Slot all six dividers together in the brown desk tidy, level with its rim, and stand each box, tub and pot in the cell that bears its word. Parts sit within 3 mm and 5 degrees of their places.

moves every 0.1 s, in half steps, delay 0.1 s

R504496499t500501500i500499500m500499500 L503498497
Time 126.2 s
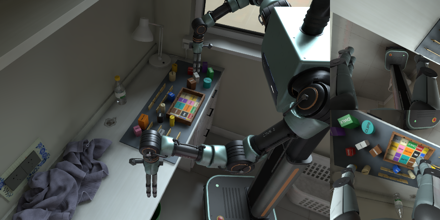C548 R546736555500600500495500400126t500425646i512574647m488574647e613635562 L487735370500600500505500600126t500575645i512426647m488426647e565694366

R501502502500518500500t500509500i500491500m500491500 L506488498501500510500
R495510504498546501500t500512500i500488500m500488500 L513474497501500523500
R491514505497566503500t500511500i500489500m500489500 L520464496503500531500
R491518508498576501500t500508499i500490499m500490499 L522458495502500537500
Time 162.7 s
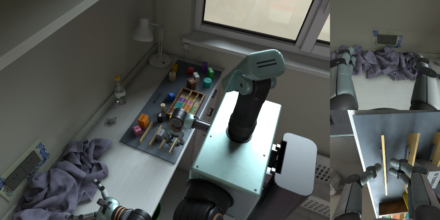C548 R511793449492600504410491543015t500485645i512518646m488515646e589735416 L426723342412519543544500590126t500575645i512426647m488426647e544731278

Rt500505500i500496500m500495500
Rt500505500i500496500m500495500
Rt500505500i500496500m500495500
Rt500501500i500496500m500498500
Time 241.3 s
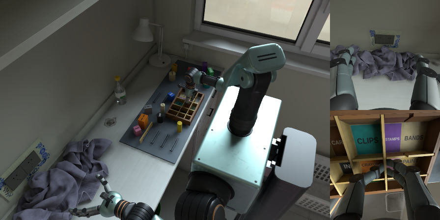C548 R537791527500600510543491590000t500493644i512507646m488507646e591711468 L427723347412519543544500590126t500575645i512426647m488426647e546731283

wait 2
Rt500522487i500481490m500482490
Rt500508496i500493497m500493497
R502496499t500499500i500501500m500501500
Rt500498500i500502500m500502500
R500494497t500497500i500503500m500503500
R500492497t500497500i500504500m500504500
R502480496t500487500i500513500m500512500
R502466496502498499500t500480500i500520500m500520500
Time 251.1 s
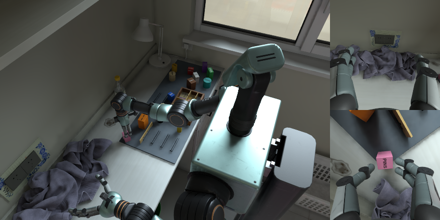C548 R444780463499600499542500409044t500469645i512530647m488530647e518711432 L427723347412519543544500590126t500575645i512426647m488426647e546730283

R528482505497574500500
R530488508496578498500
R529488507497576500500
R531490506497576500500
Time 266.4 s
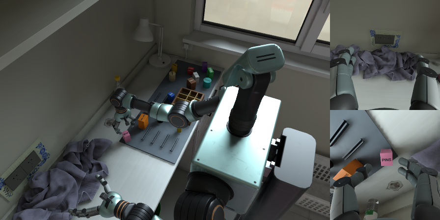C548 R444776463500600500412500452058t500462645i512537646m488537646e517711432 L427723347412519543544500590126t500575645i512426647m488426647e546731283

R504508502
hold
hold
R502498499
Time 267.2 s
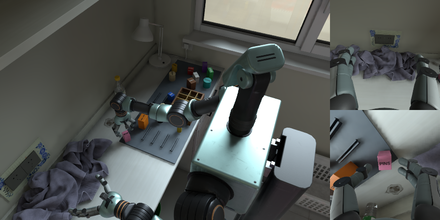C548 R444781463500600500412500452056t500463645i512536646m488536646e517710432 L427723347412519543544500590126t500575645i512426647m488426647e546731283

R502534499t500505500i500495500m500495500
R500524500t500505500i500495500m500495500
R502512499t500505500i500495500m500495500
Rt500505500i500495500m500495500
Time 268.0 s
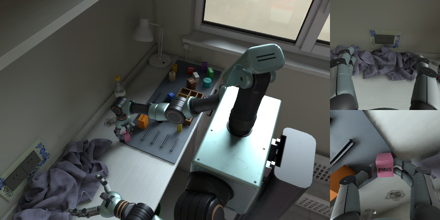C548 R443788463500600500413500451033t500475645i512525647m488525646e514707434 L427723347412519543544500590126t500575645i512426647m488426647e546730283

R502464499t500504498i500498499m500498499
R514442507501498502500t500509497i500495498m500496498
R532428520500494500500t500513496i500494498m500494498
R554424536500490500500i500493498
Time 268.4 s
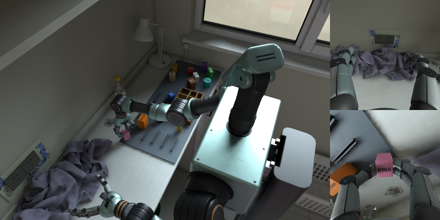C548 R444782463499600500413500451031t500476645i512523646m488523646e517711432 L427723347412519543544500590126t500575645i512426647m488426647e546730283

R568430547500486500500i500492498m500492498
R582448557500484500500
R587466563500484500500
R592482566499482498500
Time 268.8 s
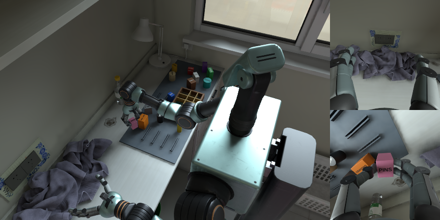C548 R457768472499600500418499443029t500477645i512523646m488523646e528719436 L427723347412519544544500590126t500575645i512426647m488426647e546730283

R592492566499484498500
R593498568502484499500
R591500565500484500500
R594502565500484500500
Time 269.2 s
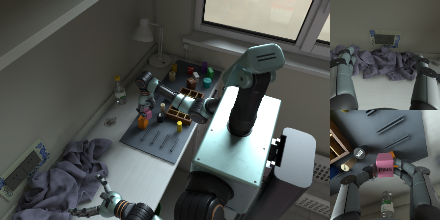C548 R476766487499600500425500434029t500477645i512523646m488523646e544723447 L427723347412519544544500590126t500575645i512426647m488426647e546731283

R594502565500484500500
R592504564500484500500
R593504568500484500500
R592506566500484500500
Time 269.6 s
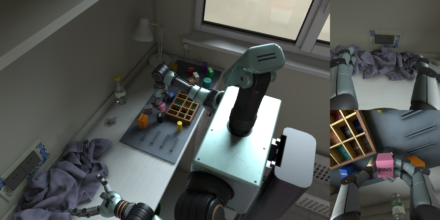C548 R496767501499600500434499425029t500477645i512523646m488523646e563721459 L427723347412519544544500590126t500575645i512426647m488426647e546731283

R591508565500484500500
R594512565500484500500
R592516564500484500500
R591518562500484500500
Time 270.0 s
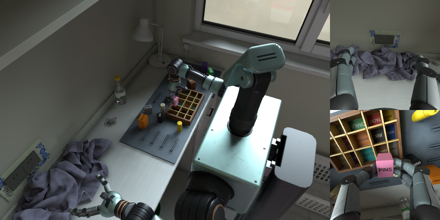C548 R515769515499600500443499418029t500477645i512523646m488523646e581712469 L427723347412519544544500590126t500575645i512426647m488426647e546731283

R590518563500482500500
R580518555503484500500
R567518546503488500500
R543514527
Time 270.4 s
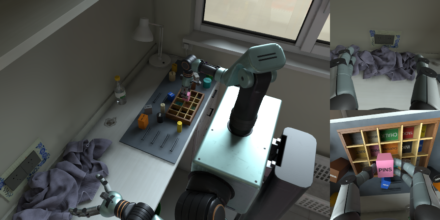C548 R534774528499600500454499411029t500477645i512523646m488523646e591704474 L428723347412519544544500590126t500575645i512426647m488426647e546731283

R519506510500498500500
hold
R500496497
hold
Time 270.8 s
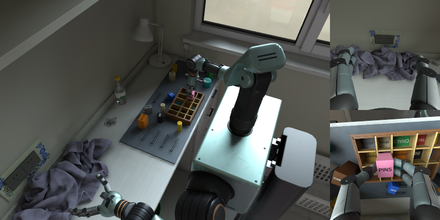C548 R539776532499600499457499410029t500477645i512523646m488523646e593702475 L427723347412519543544500590126t500575645i512426647m488426647e546731283

hold
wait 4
R499498496
hold
R500496497
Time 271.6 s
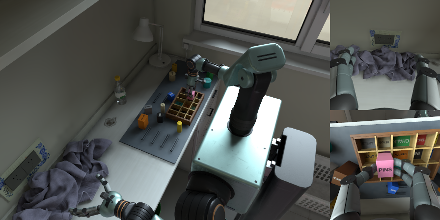C548 R539776532499600500457499410029t500477645i512523646m488523646e593702475 L427723347412519543544500590126t500575645i512426647m488426647e546731283

hold
hold
R502502499499500498500
R502508499
R500514497497498500500
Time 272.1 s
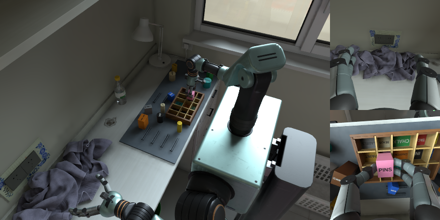C548 R539777532500600499456499410029t500477645i512523646m488523646e592703475 L428723347412519543544500590126t500575645i512426647m488426647e546731283

R500518497
R500528497
R500536497
R499532496
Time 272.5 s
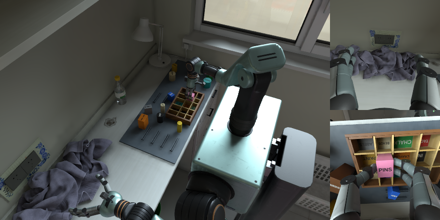C548 R539782532499600498457498410029t500477645i512523646m488523646e589705473 L427723347412519543544500590126t500575645i512426647m488426647e546731283

R500520497
R500508497
hold
hold
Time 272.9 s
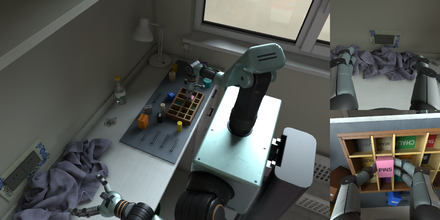C548 R539786532500600498457498410029t500477645i512523646m488523646e586708472 L427723347412519543544500590126t500575645i512426647m488426647e546731283

hold
Rt500507498i500493498m500494498
R502498499t500502500i500498500m500498500
R502496499t500499500i500501500m500501500
Rt500498500i500502500m500502500
R502496499t500497500i500503500m500503500
R502490499t500496500i500504500m500504500
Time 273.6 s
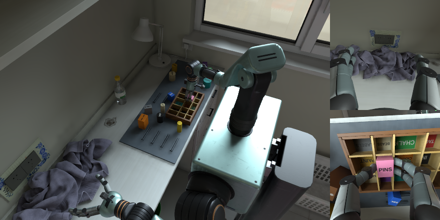C548 R539786532500600498457498410033t500475645i512525647m488525646e586708472 L427723347412519543544500590126t500575645i512426647m488426647e546731283

R500468497t500487500i500511500m500511500
R504446499502504499500
R516446507501522502500
R530458514503544503500
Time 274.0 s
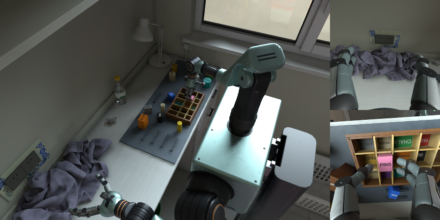C548 R540779533500600499455499411053t500464645i512534647m488534647e589705473 L427723347412519543544500590126t500575645i512426647m488426647e546731283

R541470523504562505500
R545480525505570506500i500501500m500501500
R547486528507574505500
R546486527505572503500
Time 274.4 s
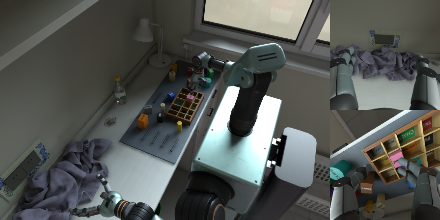C548 R548774538497600503420499440057t500462645i512536647m488536646e598696477 L428723347412519543544500590126t500575645i512426647m488426647e546731283

R546486527507572502500
R546486527508574501500
R546486527508574501500
R546486527507572499500
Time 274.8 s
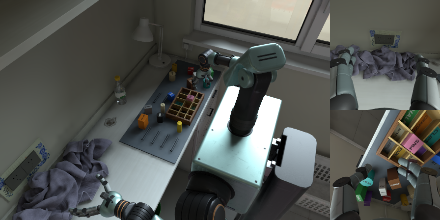C548 R557772544499600509401500488057t500462645i512537647m488537646e603689478 L428723347412519543544500590126t500575645i512426647m488426647e546731283

R543488524507566499500
R536488522506560498500
R522492510504536499500
R507496502
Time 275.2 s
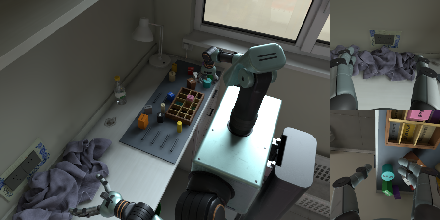C548 R566770550505599513406500533057t500462645i512537647m488537646e605685480 L428723347412519543544500590126t500575645i512426647m488426647e546731283

R502496499500502500500
R500496497
hold
R500496497 L500498497
R500486497e500490500 L500488497e501488502
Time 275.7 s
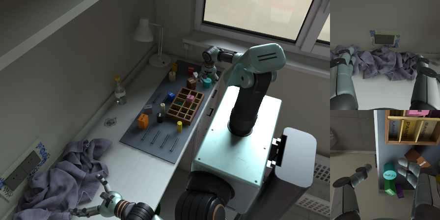C548 R566770550505599513407500536057t500462645i512537647m488537646e604685480 L428723347412519543544500590126t500575645i512426647m488426647e546731283

R500470497e500474500 L500472497e501472502
R500456497e500460500 L502458496e501460502
R502454496e500458500 L502456496e501456502
R502462496e499466498 L502464496e501460502
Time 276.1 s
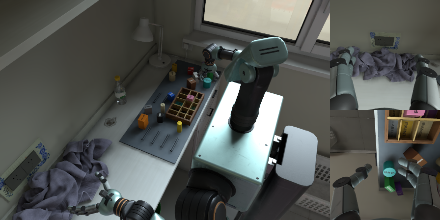C548 R566765550505599513407500536057t500462645i512537647m488537646e605679480 L427718347412519543544500590126t500575645i512426647m488426647e546726283

R502478496e499482498 L500480497e501476502
R500492497
hold
hold
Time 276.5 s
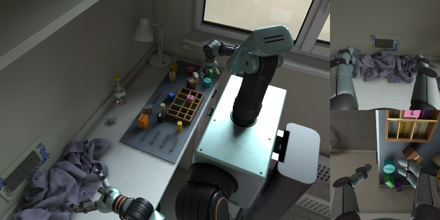C548 R566760550505599513407500536057t500462645i512537647m488537646e604675479 L428713347412519543544500590126t500575645i512426647m488426647e546720283

hold
hold
B498497501
B496489504
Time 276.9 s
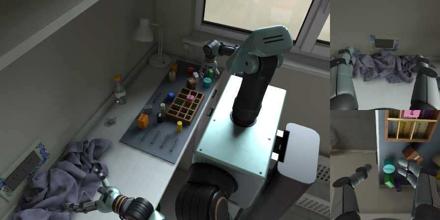C548 R566760550505599513407500536057t500462645i512537647m488537646e604675480 L427713347412519543544500590126t500575645i512426647m488426647e546721283

B492479509
B488468514
B484459518
B482452521
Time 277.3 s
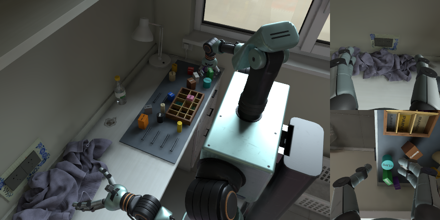C548 R567759556505599514405500533057t500462645i512537647m488537646e608675486 L435714350411519541542499591126t500575645i512426647m488426647e554720288

B480446524
B478440527
B478437528
B477434529
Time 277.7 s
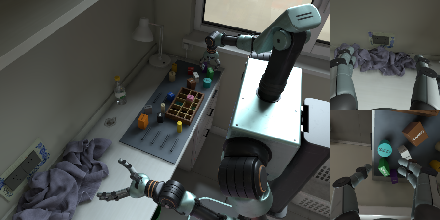C548 R571760574503599514403500526057t500462645i512537647m488537646e615675505 L454713359408519534535500594126t500575645i512426647m488426647e575720304

B477434529
B477437528
B478441527
B480446525
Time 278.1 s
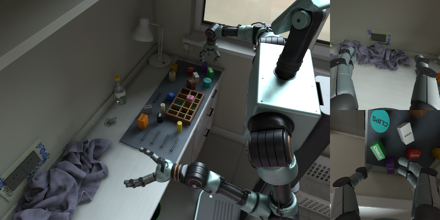C548 R572760595502599513402500518057t500462645i512537647m488537646e622675530 L474713371405519526527500596126t500575645i512426647m488426647e599721326

B483452522
B485460518
B488468514
B491478510
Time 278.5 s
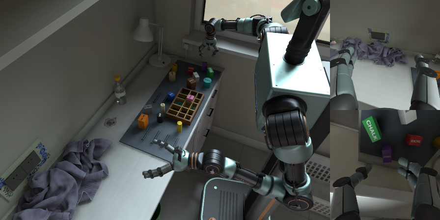C548 R572760609501599514401500511057t500462645i512537647m488537646e626674549 L488713379404519520521500598126t500575645i512426647m488426647e616720344

B496488505
hold
hold
hold
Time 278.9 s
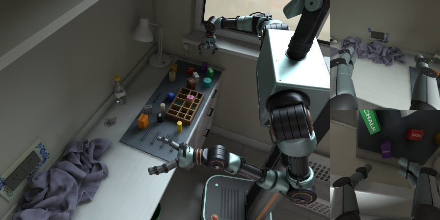C548 R572760613501599514401500510057t500462645i512537647m488537646e627674555 L491713382404519519519500598126t500575645i512426647m488426647e621720349

hold
hold
hold
hold
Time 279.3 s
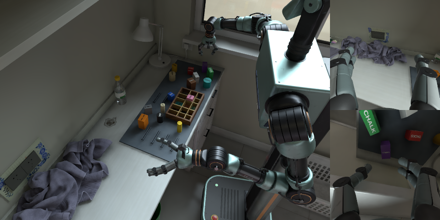C548 R572760613501599514401500510057t500462645i512537647m488537646e627675555 L490713381404519519520500598126t500575645i512426647m488426647e621721350

hold
hold
R496522495
R493548495
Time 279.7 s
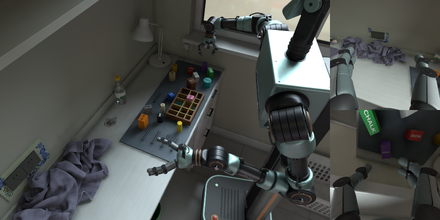C548 R572760613501599514401500510057t500462645i512537647m488537646e627675555 L490713381404519519520500598126t500575645i512426647m488426647e621720350

R494564492
R497562497
R500554497
R500546497
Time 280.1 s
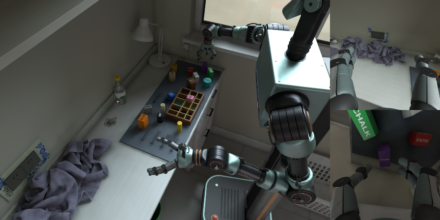C548 R570773612501599513401500510057t500462645i512537647m488537646e622687550 L490713382404519519519500598126t500575645i512426647m488426647e621721350

R502526496
R502508499
R502498499
hold
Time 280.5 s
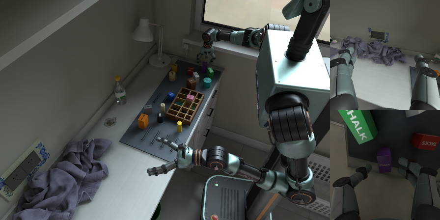C548 R570779612501599514401500510057t500462645i512537647m488537646e618692547 L490713381404519519520500598126t500575645i512426647m488426647e621720350

R503500497t500504500i500496500m500496500
R502514499500498500500t500505500i500495500m500495500
R502530499i500495500
R503538497502498499500t500505500i500495500m500495500
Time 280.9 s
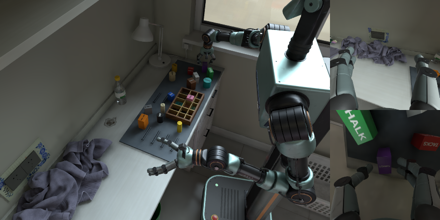C548 R570781612501599514400500509051t500466645i512533647m488533646e617692547 L490713381404519519519500598126t500575645i512426647m488426647e621720350

R502534499t500504500i500495500m500495500
R502518499t500504500i500495500m500495500
Rt500504500i500495500m500495500
Rt500504500i500495500m500495500
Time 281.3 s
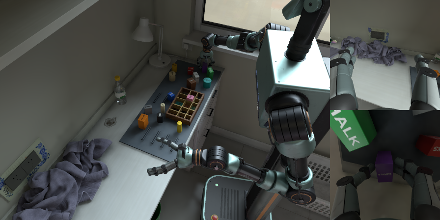C548 R571787612502599514400500509041t500470645i512528647m488528646e611696544 L490713381404519519520500598126t500575645i512426647m488426647e621721350

Rt500504500i500495500m500495500
Rt500504500i500495500m500495500
R500494497t500504500i500495500m500495500
R500478497t500499500i500499500m500499500
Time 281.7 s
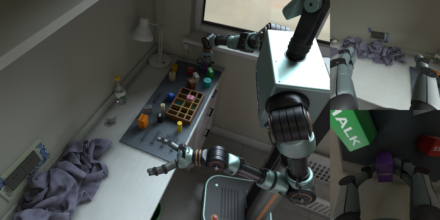C548 R571787612502599514400500509032t500474645i512523647m488523647e611696544 L490713381404519519520500598126t500575645i512426647m488426647e621720350

R502456499t500504499i500497499m500498499
R503432500t500508498i500494498m500495498
R503418497498498501500t500512497i500492498m500493498
R499410490498492501500m500493498
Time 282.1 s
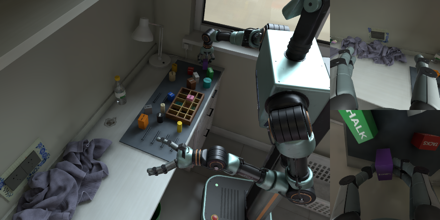C548 R571777612502599515400500509030t500475645i512522647m488522646e617692547 L490713381404519519520500598126t500575645i512426647m488426647e621720350

R490414479500484500500t500511497i500491498m500492498
R473444449500472500500i500491497
R459476420500464500500
R453494406498460501500m500492498
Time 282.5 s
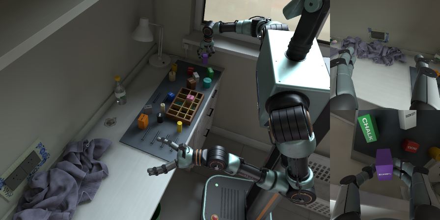C548 R567764605499599515400500494029t500476645i512521647m488522646e627678553 L491713381404519519519500598126t500575645i512426647m488426647e621720350

R450498406498458501500
R450502406498458501500
R450502406500458500500
R450502406500458500500
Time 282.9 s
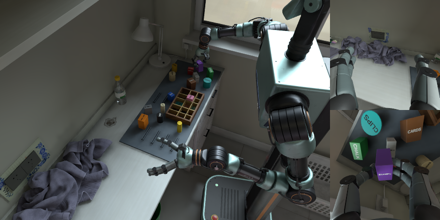C548 R556764585495599513407500464029t500476645i512521646m488522646e630679552 L490713381404519519519500598126t500575645i512426647m488426647e621721350

R449502407498460501500
R449504405498458501500
R450502406500458500500
R450502406500458500500
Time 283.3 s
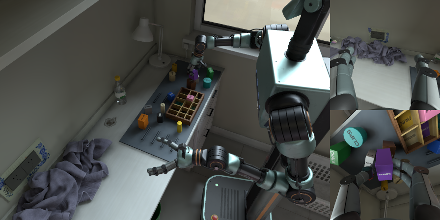C548 R545765566491599511422500437029t500476645i512521646m488522646e628692546 L490713381404519519519500598126t500575645i512426647m488426647e621721350

R450504406500460500500
R450508403498458501500
R453512409498460501500
R459516423500466500500
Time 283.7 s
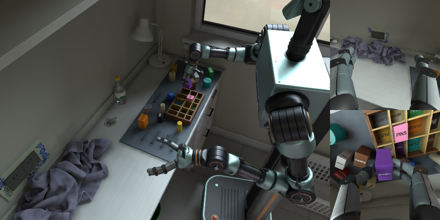C548 R534767547488599507444499417029t500476645i512521646m488522646e621708533 L490713381404519519519500598126t500575645i512426647m488426647e621721350

R470518442501476502500
R487512469501488502500
hold
R503498500
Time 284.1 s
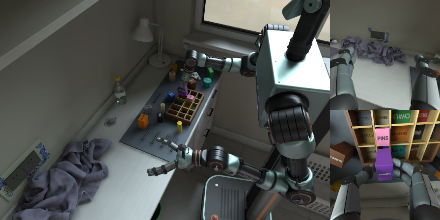C548 R528770536486599506457500410029t500476645i512521646m488522646e615717521 L490713381404519519519500598126t500575645i512426647m488426647e621721350

hold
hold
hold
hold
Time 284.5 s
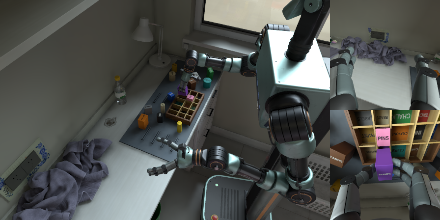C548 R528770537486599506457499410029t500476645i512521646m488522646e614717521 L490713381404519519519500598126t500575645i512426647m488426647e621721350

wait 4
R503498500
hold
hold
R502498499
hold
hold
R503496497502500509500
